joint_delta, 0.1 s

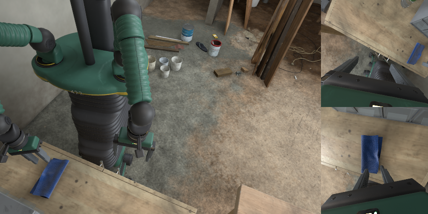R joints 18 50 39 100 -27 41 16, 498 -56 934, -4 20 -98, 25 -95 -20, 40. L joints 21 23 -3 103 10 56 -24, 457 328 1063, 1 -14 -99, 9 -99 14, 110. Torso joints 710. Base. Camera 824 449 1807, -64 -6 -77, -18 98 7

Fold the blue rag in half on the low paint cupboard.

R474488496510466507473500 B500500500
